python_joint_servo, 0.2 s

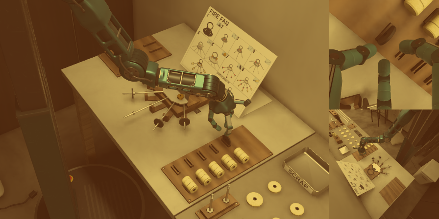R joints 24 24 62 30 -59 109, 547 -180 82, 7 -19 -98, -84 -54 5, 29, tips 0 -21 153, 28 16 152, -12 7 153. Torso joints 809. Base. Camera 14 -1200 1324, 20 67 -71, 96 -27 1
arm.servo_j([0.418, 0.417, 1.076, 0.518, -1.029, 1.904])
arm.gripper.move(0.029)
arm.move_thumb(0.000, -0.021, 0.153)
arm.move_index(0.028, 0.016, 0.152)
arm.move_middle(-0.012, 0.007, 0.153)
torso.move(0.809)
base.move(0.000, 0.000, 0.000)

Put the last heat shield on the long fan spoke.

arm.servo_j([0.422, 0.440, 0.976, 0.541, -0.959, 1.863])
arm.move_thumb(0.000, -0.022, 0.153)
arm.move_index(0.029, 0.017, 0.153)
arm.move_middle(-0.012, 0.006, 0.152)
